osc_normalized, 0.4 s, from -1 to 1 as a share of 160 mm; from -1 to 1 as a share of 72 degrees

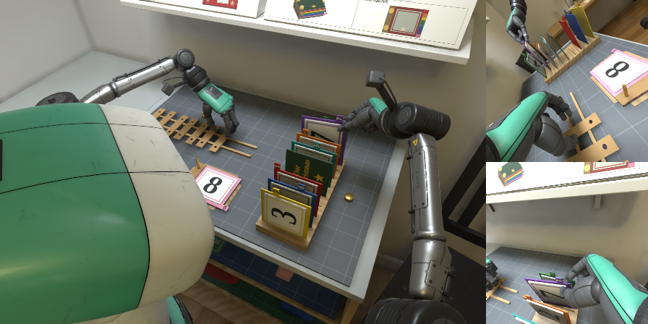R 652 111 183, -28 61 -74, 91 42 0, 0, tips 15 41 124, 17 56 125, 7 45 63, -10 42 56, -22 41 51. L 497 419 59, 1 0 -100, -42 91 0, 34, tips 15 -22 124, 24 -71 125, 6 -71 125, -10 -40 66, -22 -39 60. Base. Camera 142 -237 667, 38 59 -71, 81 -59 -6

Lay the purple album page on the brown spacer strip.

[0.000, 0.005, 0.043, 0.004, 0.003, 0.000, 1.00, 0.000, 0.000, 0.000, 0.000, 0.000, 0.000, 0.000, 0.000, 0.000, 0.000, 0.000, 0.000, 0.000, 0.000, 0.000, -0.002, -0.002, -0.171, 0.000, 0.000, 0.000, 0.31, 0.000, 0.000, 0.000, 0.000, 0.000, 0.000, 0.000, 0.000, 0.000, 0.000, 0.000, 0.000, 0.000, 0.000, 0.000, 0.000, 0.000, 0.000]
